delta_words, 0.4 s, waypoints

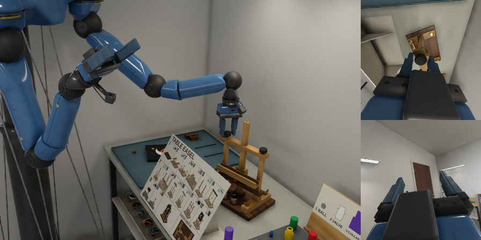R -138 212 921, 70 -59 -41, -51 0 -86, 94. L 217 659 1413, 0 100 1, 97 0 23, 39. Base. Camera 943, 1 40 92, 100 -3 0

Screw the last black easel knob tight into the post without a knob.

R right 0 L right 0 ccw 44 B500500500
